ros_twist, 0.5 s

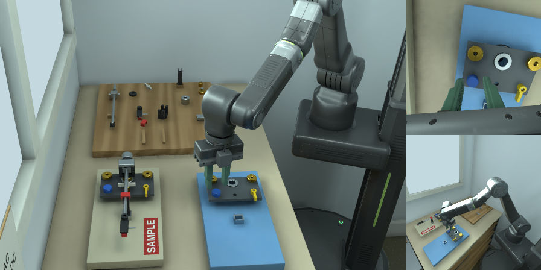R 337 533 93, 0 -1 -100, -83 -56 0, 32. Base. Camera 162 1512 888, 18 -81 -55, -97 -24 4

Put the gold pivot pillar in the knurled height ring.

twist: {linear: {x: 0.070, y: -0.221, z: 0.004}, angular: {x: 0.00, y: 0.00, z: 0.02}}
gripper: {position: 0.041}
cmd_vel: {linear: {x: 0.000, y: 0.000}, angular: {z: 0.000}}
